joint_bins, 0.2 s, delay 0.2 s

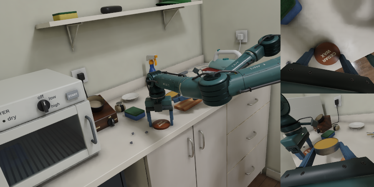R joints 81 -19 -116 52 -8 -24 -65, 578 291 84, 66 71 -25, 73 -68 0, 74. L joints 70 51 -71 63 78 -87 -37, 547 427 12, 0 0 -100, -72 -69 0, 84. Torso joints 429. Camera -98 982 480, 76 -55 -35, -62 -77 -14

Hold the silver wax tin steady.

128 128 128 128 128 128 128 148 128 128 128 128 128 128 128 224 128
